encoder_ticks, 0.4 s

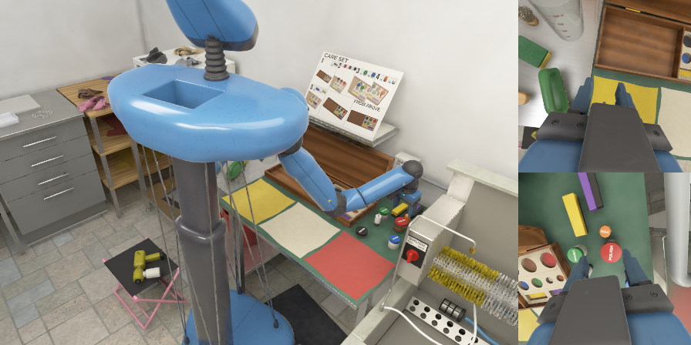R joints 44 27 88 8 -106 -19, 483 -555 969, 21 -1 -98, -36 -93 -7, 63. L joints -14 -6 139 1 -99 -2, 442 129 1027, 54 -16 -83, -28 -96 0, 44. Torso joints 722. Base. Camera -844 -687 1949, 70 44 -56, 53 -85 0
2546,2355,3050,2144,839,1832,63,1890,1976,3633,2059,921,2027,44,722,0,0,2048

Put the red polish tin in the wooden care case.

2544,2324,3012,2109,918,1747,63,1890,1976,3632,2059,921,2027,44,722,0,0,2048
